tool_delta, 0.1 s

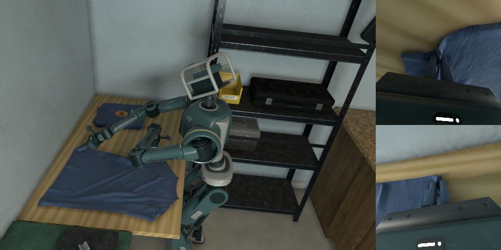R -541 1208 1464, -80 60 -2, -4 -1 100, 10. L -94 1211 1440, -1 100 0, 9 0 -100, 11. Base. Camera 2025, 5 55 83, 100 -9 0

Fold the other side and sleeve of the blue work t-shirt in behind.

R498500501500499500501 L499501503499500500499 B500500500
